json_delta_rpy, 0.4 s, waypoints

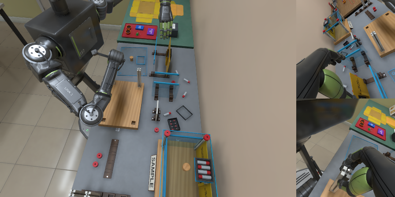R 176 47 188, -30 -10 -95, -35 94 1, 16, tips 15 30 124, 24 61 125, 5 60 125, -10 43 56, -22 41 51. L 390 333 314, 4 -7 -100, -42 90 -8, 96, tips 15 12 123, 21 -106 124, 4 -106 125, -13 -107 122, -28 -104 102. Base. Camera 635 -506 892, -19 52 -83, 92 39 3

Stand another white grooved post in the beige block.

{"right": {"position": {"x": -2.0, "y": 0.6, "z": -11.6}, "rotation": {"roll": -0.1, "pitch": -1.0, "yaw": -0.3}, "grip": 0.01, "thumb": {"thumb_x": 3.1, "thumb_y": 32.2, "thumb_z": -14.0}, "index": {"index_x": -2.0, "index_y": -15.0, "index_z": -6.0}, "middle": {"middle_x": 0.0, "middle_y": -18.0, "middle_z": -9.0}, "ring": {"ring_x": -0.1, "ring_y": 0.3, "ring_z": -0.1}, "little": {"little_x": 0.7, "little_y": -0.8, "little_z": 0.4}}, "left": {"position": {"x": -0.1, "y": 0.4, "z": -0.2}}, "base": {"forward": 0.0, "left": -0.1, "turn_left": 0.0}}
